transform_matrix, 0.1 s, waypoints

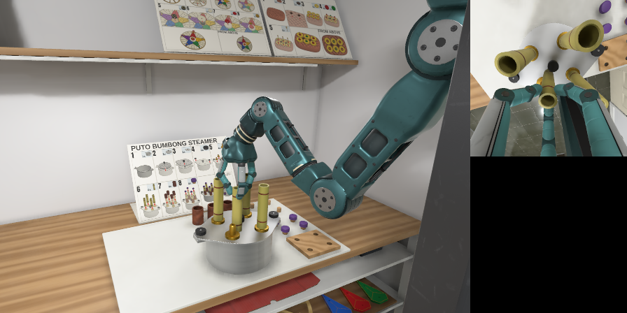R 398 304 230, 0 0 -100, -39 -92 0, 24, tips 0 -21 152, 17 10 152, -18 10 152. Base. Camera -419 351 573, 96 -4 -28, -4 -100 2
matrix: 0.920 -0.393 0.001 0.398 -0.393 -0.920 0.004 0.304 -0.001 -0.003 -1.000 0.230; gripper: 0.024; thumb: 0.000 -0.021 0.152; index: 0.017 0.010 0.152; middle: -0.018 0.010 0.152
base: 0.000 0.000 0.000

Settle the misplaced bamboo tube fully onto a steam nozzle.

matrix: 0.920 -0.393 0.001 0.398 -0.393 -0.920 0.004 0.304 0.000 -0.004 -1.000 0.237; gripper: 0.010; thumb: 0.000 -0.011 0.147; index: 0.004 0.002 0.145; middle: -0.004 0.003 0.144
